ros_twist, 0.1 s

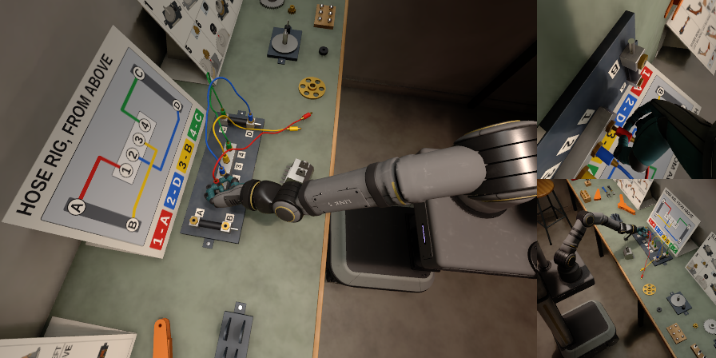R 678 36 881, 52 -74 -43, 79 61 -9, 2, tips 14 29 90, 16 48 92, 5 38 53. Base. Camera 538 267 1476, 2 -38 -92, -100 -9 1

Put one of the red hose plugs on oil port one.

twist: {linear: {x: 0.001, y: 0.001, z: -0.013}, angular: {x: 0.00, y: 0.00, z: 0.00}}
gripper: {position: 0.000}
thumb: {thumb_x: 0.000, thumb_y: 0.000, thumb_z: 0.000}
index: {index_x: 0.000, index_y: 0.000, index_z: 0.000}
middle: {middle_x: 0.000, middle_y: 0.000, middle_z: 0.000}
cmd_vel: {linear: {x: 0.000, y: 0.000}, angular: {z: 0.00}}
